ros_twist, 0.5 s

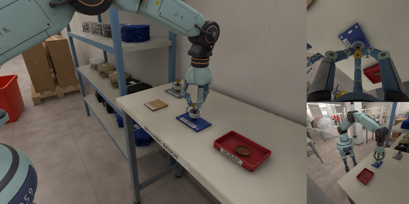R 610 201 79, -1 1 -100, 79 -61 -1, 19, tips 0 -18 146, 16 9 145, -15 9 146. Base. Camera 370 -346 390, 13 88 -46, 99 -16 -3

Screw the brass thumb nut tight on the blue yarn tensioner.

twist: {linear: {x: -0.001, y: 0.000, z: 0.001}, angular: {x: -0.02, y: 0.01, z: -2.09}}
gripper: {position: 0.005}
thumb: {thumb_x: 0.000, thumb_y: 0.000, thumb_z: 0.000}
index: {index_x: 0.000, index_y: 0.000, index_z: 0.000}
middle: {middle_x: 0.000, middle_y: 0.000, middle_z: 0.000}
cmd_vel: {linear: {x: 0.000, y: 0.000}, angular: {z: 0.000}}
